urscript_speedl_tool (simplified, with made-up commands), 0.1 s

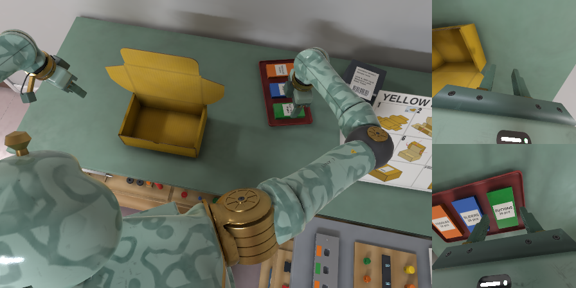R 254 852 517, -1 100 0, 7 0 -100, 66. L -401 732 490, 21 97 13, -85 11 51, 35. Base. Camera 903, 0 92 40, 100 0 0

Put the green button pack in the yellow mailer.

right: speedl(in_tool([0.003, 0.003, 0.071, 0.00, 0.00, 0.00]), a=5)
right: rq_move(101)
left: speedl(in_tool([0.000, 0.000, 0.000, 0.00, 0.00, 0.00]), a=5)
left: rq_move(174)
set_base([0.000, 0.000, 0.00])
